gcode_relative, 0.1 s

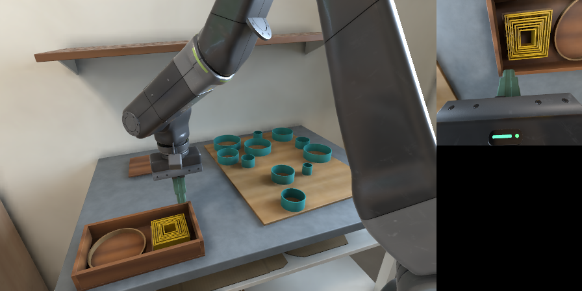R 461 272 71, 0 0 -100, -1 100 0, 0. Base. Camera -43 304 437, 88 -23 -42, -28 -96 -5

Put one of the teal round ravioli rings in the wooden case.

G91 G1 X19.2 Y-13.1 Z0.1 A0.0 B0.0 C0.0 S1.8
